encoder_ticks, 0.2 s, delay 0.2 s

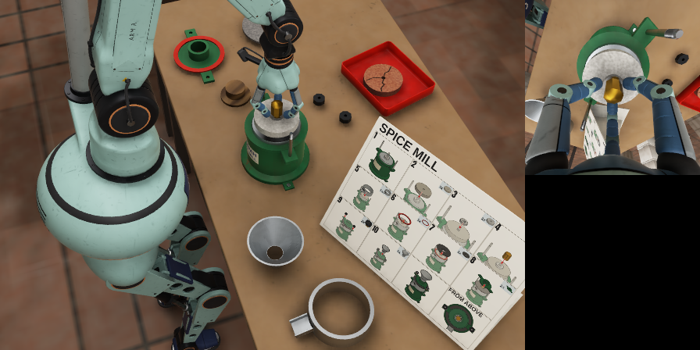R joints 1 1 136 0 35 -7, 296 -4 185, 0 0 -100, 99 11 0, 35, tips 0 -25 147, 22 13 147, -22 13 147. Torso joints 269. Base. Camera -63 -894 1275, 20 54 -82, 94 -34 0
2054,2055,3600,2047,2444,1969,35,0,-25,147,22,13,147,-22,13,147,269,0,0,2048

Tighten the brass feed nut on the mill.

2054,2056,3598,2050,2443,1411,35,0,-25,147,22,12,146,-22,12,146,269,0,0,2048
